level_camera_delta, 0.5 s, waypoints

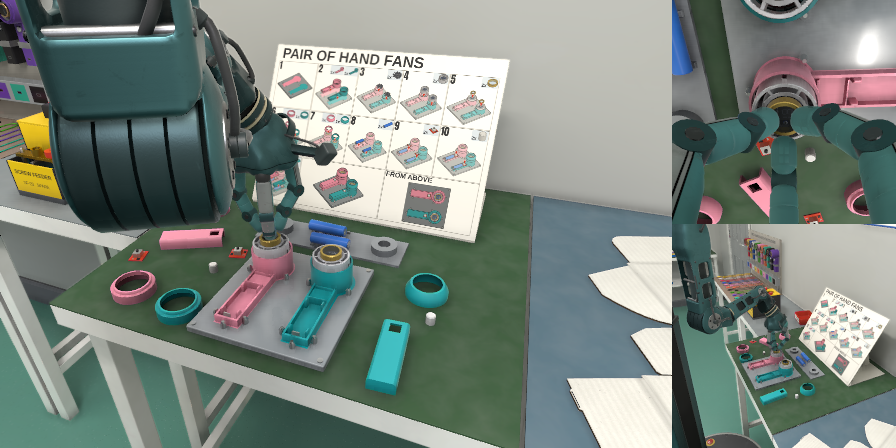R -96 335 560, 1 100 1, -80 1 -60, 12, tips 0 -13 153, 13 7 153, -13 7 153. Base. Camera 422, 0 51 86, 100 0 0

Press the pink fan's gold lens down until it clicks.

R500507500499500501495t500501500i497499500m503499500 B500500500
